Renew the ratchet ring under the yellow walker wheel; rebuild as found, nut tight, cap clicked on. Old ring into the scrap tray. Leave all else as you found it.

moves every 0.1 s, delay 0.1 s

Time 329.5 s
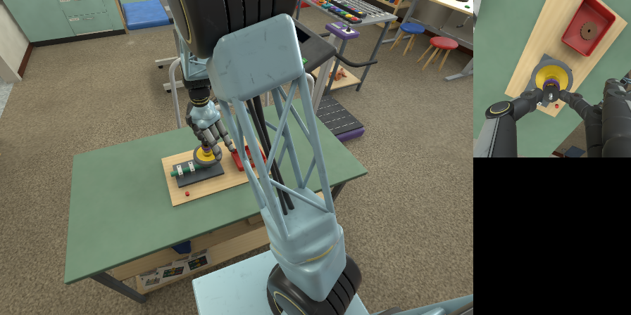C550 R472657407500600500569500428027t500472675i530605672m500521678r470594676e498513322 E480550

R501500501500523500500
hold
hold
Rt500507498m500489496
R501501501500498500500t500503500i500501499m500496499e497501498
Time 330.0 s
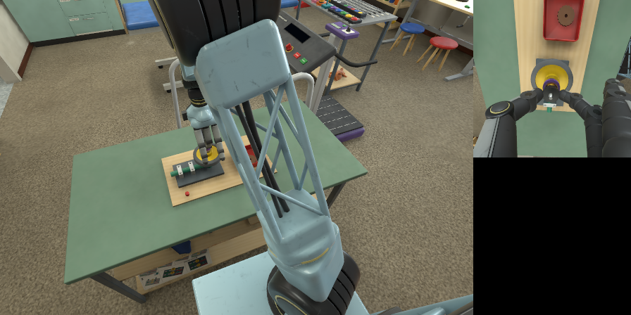C550 R472657407500600500537500407027t500472675i530605672m500521678r470594676e494514321 E480550

R501500501500495500500t500499500i500501500m500500501e497501499
R501500501500490500500i500501500m500501500
R501501501500476500500t500499500
R501501500501461500500t500499500m500500499
R500500500501452500500t500497500i500502499m500503500r500504498
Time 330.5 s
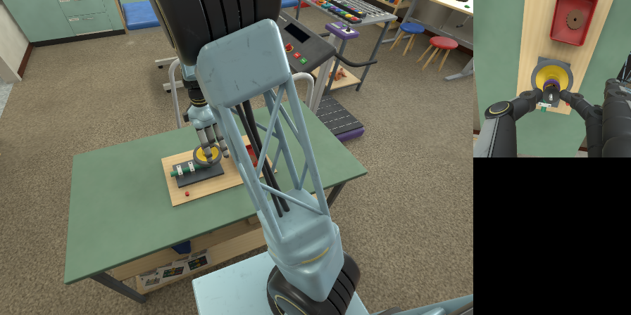C550 R472657407500600500558500418030t500470676i530605672m500524678r470594676e494514321 E480550

R500499500500451500500t500494500i500508495m500507500r500511495
R500500500500452499500t500493500m500508500r500519490
R500500500500452500500t500497500i500514489m500505500r500517490
R500500499500452500500t500501500i500511491m500501500r500515490
R501500500500452500500i500508493r500512491
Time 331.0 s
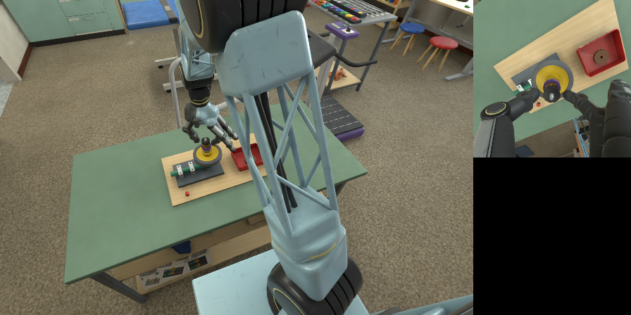C550 R472657407500600500600500490044t500464676i530614666m500532678r470613666e501513324 E480550

R500500500500452500500i500506495r500509493
R500500500500452500500
R500500500500452500500t500501500
R500500500500452500500i500505496r500501499
R500500500500452500500i500505496r500501499
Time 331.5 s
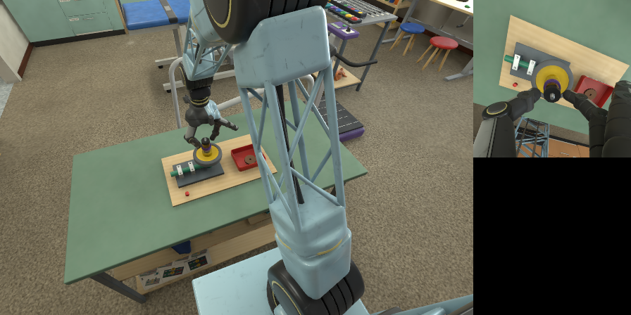C550 R472657407500600500573500569042t500466676i530618663m500531678r470624658e508512328 E480550

R500500500500452500500i500505496
R500500500500452500500i500504496
R500500500500452500500i500503497
R500500500500452500500
R500500500500452500500
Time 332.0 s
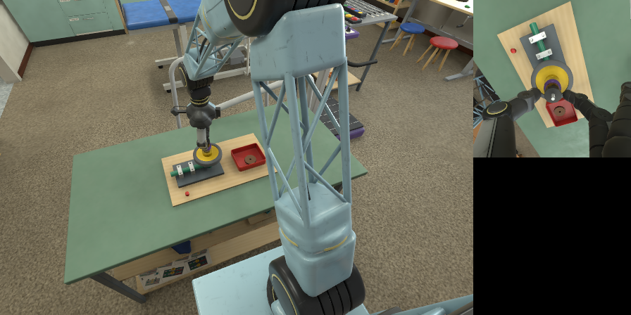C550 R472657407500600500496500600041t500467676i530624658m500531678r470625657e514512331 E480550

R500500500500452500500
R500500500500452500500
R500500501500452500500
R500500501500452500500
R501500500500452500500
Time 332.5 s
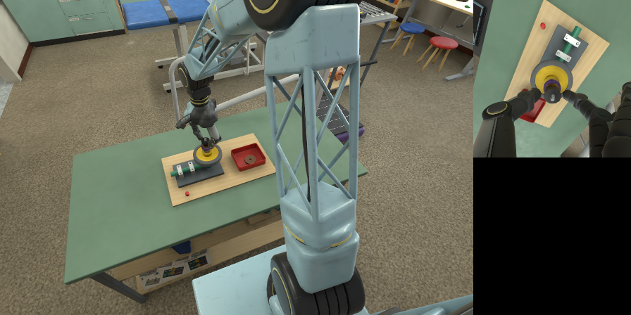C550 R472657407500600500422500562041t500467676i530624657m500531678r470625657e520513334 E480550

R501500500500451500500
R500500500501450500500
R500500500501450500500e518503510
R500501499500450500500
R501501500500450500500
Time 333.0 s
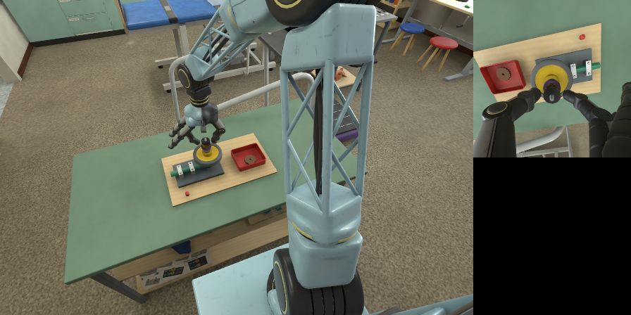C550 R472657408500600501402500479041t500467676i530624657m500531678r470625657e528514338 E480550

R500500500500450500500
R499500500500450500500
R500500500500450500500
R500500501500450500500
R500500500500450500500
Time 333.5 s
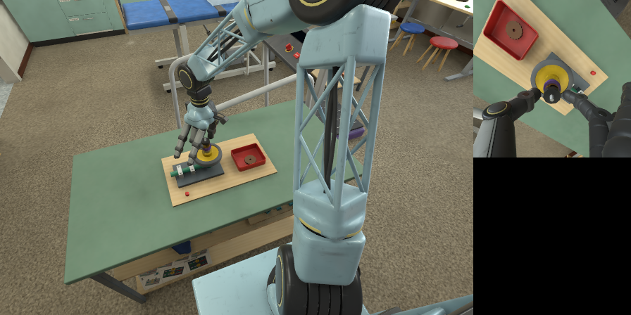C550 R472657407500600500455500411041t500467676i530624657m500531678r470625657e536517344 E480550

R500500500501450500500
R500500500501451500500
R500500500500450500500
R500501500500449500500
R501501501500456500500
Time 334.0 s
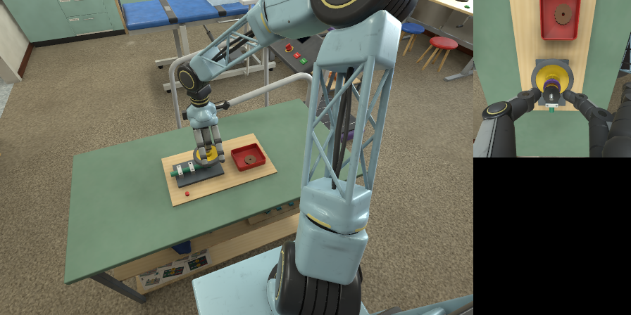C550 R472657408500600500541500409041t500467676i530624657m500531678r470625657e546521350 E480550

R500500500500475500500
R499499500500492500500
hold
R500500499
R501500500500500500500
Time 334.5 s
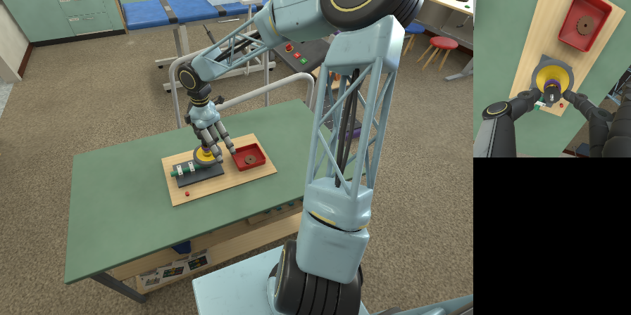C550 R472657408500600500567500426041t500467676i530624657m500531678r470625657e551524354 E480550

R500500500
R500500500t500502500m500497500
R500500500500501500500t500505500m500495500
R500500500m500495500
R500500500500501500500t500504500m500495500
R500500500500503500500t500504500m500495500
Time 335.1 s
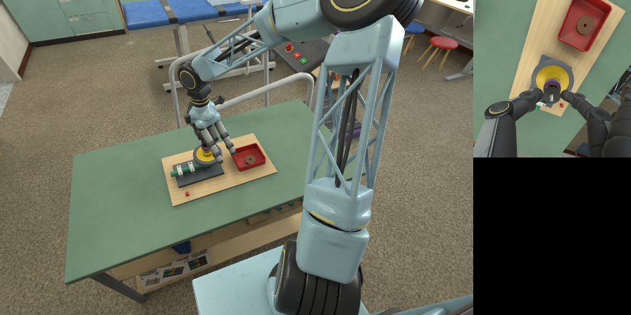C550 R472657408500600500567500426033t500471676i530624657m500526678r470625657e551524354 E480550

R500500500500506500500t500499500m500495500
R500500500500514500500t500502499i500499501m500495498r500499501
R500500500500527500500t500506498i500494505m500490496r500494505
R500500500500539500500t500510497i500493506m500486495r500493506
R499499500500547500500i500492506r500492506
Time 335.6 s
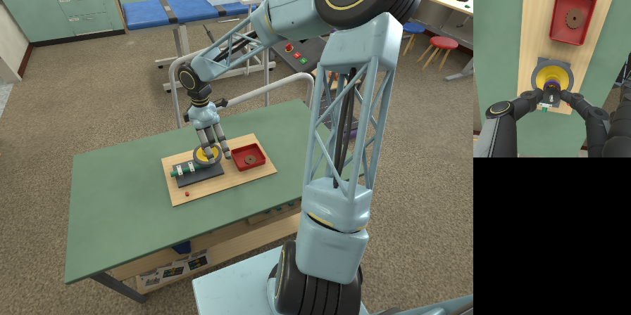C550 R472658408500600500544500410028t500473675i530621660m500523678r470621660e548523352 E480550

R500499500500550500500t500509498i500492506m500486496r500492506
R500499500500550500500i500492506r500492506
R500499500500550500500i500492505m500486495r500492505
R500500500500550500500i500492505r500492505
R500499500500550500500i500492505r500492505
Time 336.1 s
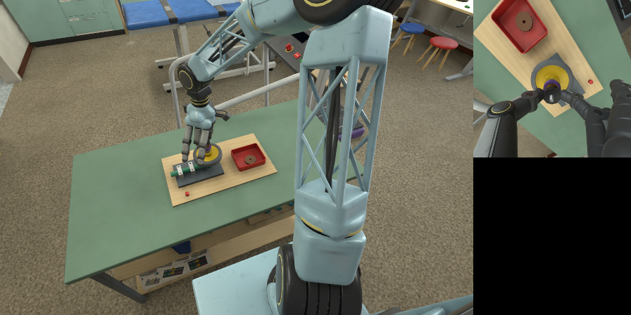C550 R472658408500600500459500409027t500474675i530609669m500523678r470609669e538518345 E480550

R500500500500550500500i500492505r500492505
R500500501500550500500i500492504r500492505
R500499501500550500500
R500500501500550500500i500495502
R500500500500550500500
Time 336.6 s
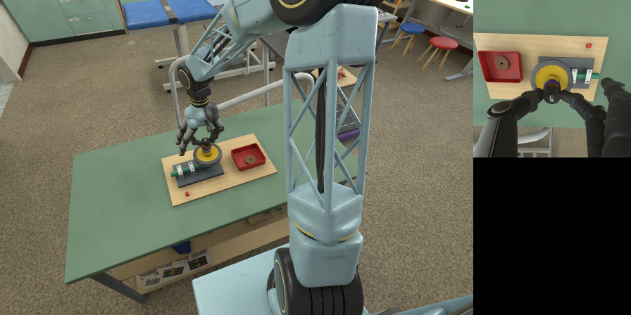C550 R472658408500600500403500474026t500474675i530598675m500523678r470598675e529515340 E480550

R501499500500550501500
R501499500500550501500
R501500500500549500500
R501500500499548500500
R501499500499548500500
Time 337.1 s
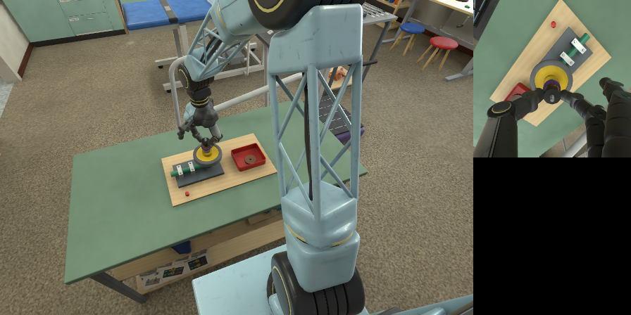C550 R472658408500600500419500558026t500474675i530596676m500524678r470598676e522513336 E480550

R501499500500549500500
R501500500500549500500
R501500500500548500500
R501500500500548500500
R501499500500548500500
